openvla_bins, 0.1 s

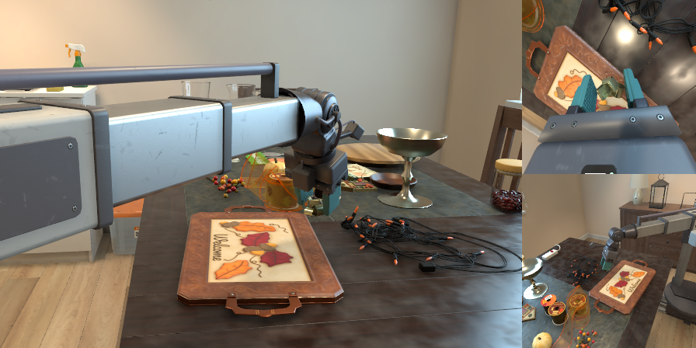R 102 45 897, 12 78 62, 78 31 -54, 44. Camera 1112, 2 -97 -24

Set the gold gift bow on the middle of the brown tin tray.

112 128 124 129 120 127 119
